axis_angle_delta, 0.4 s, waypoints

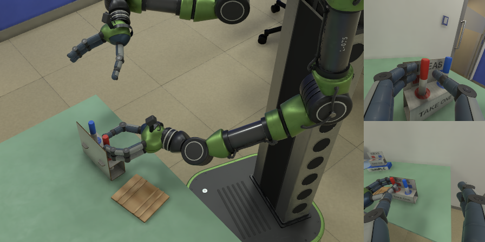R 499 -182 200, 75 55 -35, 60 -80 3, 126, tips 0 -75 145, 12 74 147, -12 74 147. L 526 32 109, 98 -19 0, -19 -98 0, 30, tips 0 24 145, 12 -23 146, -12 -23 146. Base. Camera 645 835 1047, -25 -63 -73, -93 37 0

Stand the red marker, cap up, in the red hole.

right position: 0.0 0.0 0.0; gripper: 12.6; thumb: 0.0 0.0 0.0; index: 0.0 -0.1 0.0
left position: -4.8 0.8 0.8; gripper: 4.9; thumb: 0.0 1.3 0.0; index: 0.0 -1.3 0.0; middle: 0.0 -1.3 0.0
base: 0.0 0.0 0.0
